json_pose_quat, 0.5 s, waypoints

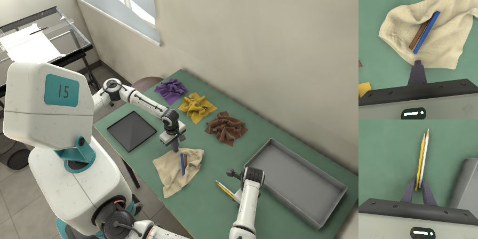R 476 -398 16, 0 0 -100, 100 1 0, 26. L 457 18 13, 0 0 -100, -100 -1 0, 0. Base. Camera 82 -532 1025, 40 52 -76, 74 -67 -7
{"right": {"position": [0.476, -0.398, 0.016], "rotation": [0.001, -0.703, -0.711, 0.000], "gripper": 0.026}, "left": {"position": [0.457, 0.018, 0.013], "rotation": [0.002, -0.710, 0.704, -0.001], "gripper": 0.000}, "base": [0.000, 0.000, 0.000]}

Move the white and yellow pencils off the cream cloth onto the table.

{"right": {"position": [0.476, -0.397, 0.027]}, "left": {"position": [0.457, 0.018, 0.024], "rotation": [0.002, -0.704, 0.710, -0.001]}}
